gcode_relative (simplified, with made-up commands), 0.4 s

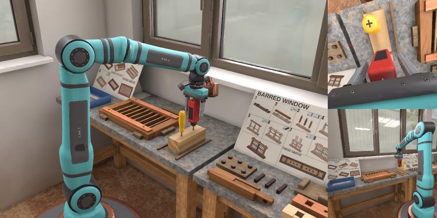R 417 -437 168, -6 4 -100, 58 82 0, 77. Camera -942 -546 797, 90 17 -41, 18 -98 -1

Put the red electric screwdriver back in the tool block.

G91 G1 X3.3 Y-2.4 Z-9.9 A13.9 B18.3 C2.3 S81.3
